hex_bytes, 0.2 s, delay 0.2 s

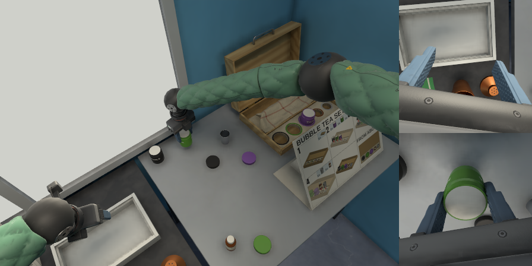R -153 868 680, 0 100 0, 73 0 69, 52. L -365 672 252, -10 94 33, 96 0 29, 81. Base. Camera 955, -8 78 62, 99 10 0

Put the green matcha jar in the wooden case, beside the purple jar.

6B899A75180A7F77BB9547FF8057FB800800800433800800800
